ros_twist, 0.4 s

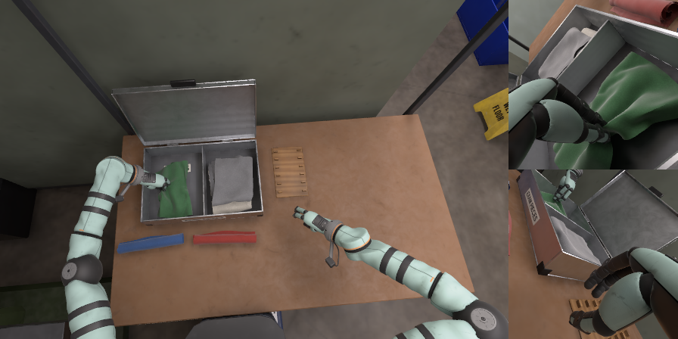R 456 -240 962, 24 24 -94, 67 66 34, 28, tips 13 19 104, 18 60 105, 3 59 105. L 616 220 907, 0 0 -100, 0 100 0, 0, tips 12 -34 106, 17 -44 106, 3 -42 106. Base. Camera 298 -72 1891, 34 -3 -94, -9 -100 0

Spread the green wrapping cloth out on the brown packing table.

right_twist: {linear: {x: 0.000, y: 0.000, z: 0.000}, angular: {x: 0.00, y: 0.00, z: 0.00}}
right_gripper: {position: 0.028}
right_thumb: {thumb_x: 0.000, thumb_y: 0.000, thumb_z: 0.000}
right_index: {index_x: 0.000, index_y: 0.000, index_z: 0.000}
right_middle: {middle_x: 0.000, middle_y: 0.000, middle_z: 0.000}
left_twist: {linear: {x: -0.001, y: -0.006, z: 0.012}, angular: {x: 0.00, y: 0.00, z: 0.00}}
left_gripper: {position: 0.000}
left_thumb: {thumb_x: 0.000, thumb_y: 0.000, thumb_z: 0.000}
left_index: {index_x: 0.000, index_y: 0.000, index_z: 0.000}
left_middle: {middle_x: 0.000, middle_y: 0.000, middle_z: 0.000}
cmd_vel: {linear: {x: 0.000, y: 0.000}, angular: {z: 0.000}}
